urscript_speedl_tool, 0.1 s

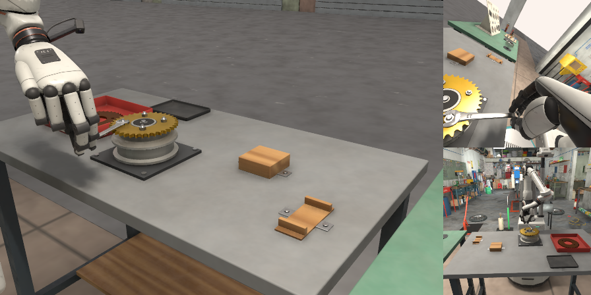R -276 312 778, 10 99 -5, 62 -10 -78, 8, tips 19 55 175, 35 79 178, 9 87 180, -15 61 80, -31 60 72. Base. Camera 409, -1 39 92, 100 1 0

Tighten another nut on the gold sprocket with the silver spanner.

speedl(in_tool([-0.001, -0.005, -0.003, 0.00, 0.00, 0.00]), a=5)
rq_move(255)
set_thumb([0.000, 0.000, 0.000])
set_index([0.000, 0.000, 0.000])
set_middle([0.000, 0.000, 0.000])
set_ring([0.000, 0.000, 0.000])
set_little([0.000, 0.000, 0.000])
set_base([0.000, 0.000, 0.00])
